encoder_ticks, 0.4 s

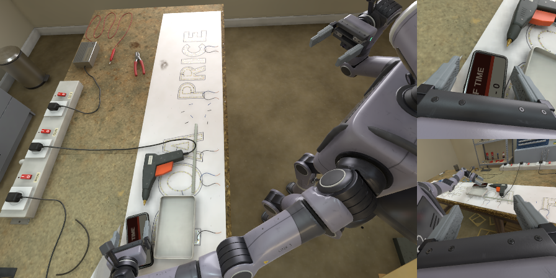R joints 44 25 -6 142 -92 79 9, 310 -66 342, 23 95 -19, 97 -24 -4, 94. L joints 27 63 24 31 -97 88 -87, 405 704 50, 68 -34 -65, -45 -89 -1, 94. Torso joints 367. Camera 172 523 779, 36 -29 -89, -70 -72 -5
2546,2328,1976,3664,1001,2948,2155,94,2357,2766,2316,2398,939,3045,1063,94,367

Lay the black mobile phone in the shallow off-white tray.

2546,2328,1976,3664,1001,2948,2155,94,2361,2762,2310,2377,943,3049,1036,94,368
